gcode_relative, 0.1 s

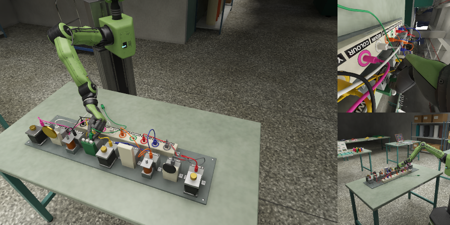R 618 -513 96, 36 -73 -58, 89 46 -4, 3, tips 15 34 124, 16 58 125, 7 45 63, -11 44 56. Base. Camera 1342 -663 796, -58 49 -66, 65 76 -1

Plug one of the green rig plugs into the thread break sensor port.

G91 G1 X0.0 Y0.0 Z0.0 A0.0 B0.0 C0.0 S0.0
